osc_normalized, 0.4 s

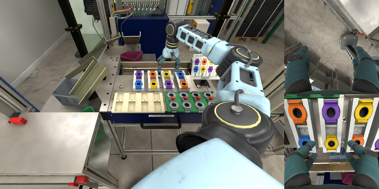R 449 -560 82, 0 0 -100, 67 74 0, 79, tips 18 -48 131, 19 47 131, -19 47 131, -19 -47 131. L 328 464 448, 0 0 -100, 0 -100 0, 112, tips 19 66 131, 19 -66 131, -19 -66 131, -19 66 131. Base. Head -42 48. Camera 111 -53 505, 50 -45 -75, -67 -74 0

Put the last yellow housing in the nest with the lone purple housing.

[-0.174, 0.253, 0.218, 0.000, 0.000, 0.000, -0.43, 0.000, 0.000, 0.000, 0.000, 0.000, 0.000, 0.000, 0.000, 0.000, 0.000, 0.000, 0.000, 0.000, 0.000, 0.000, 0.000, 0.000, 0.000, -1.00, 0.000, 0.000, 0.000, 0.000, 0.000, 0.000, 0.000, 0.000, 0.000, 0.000, 0.000, 0.000, 0.000, 0.000, 0.000, 0.000, 0.000]
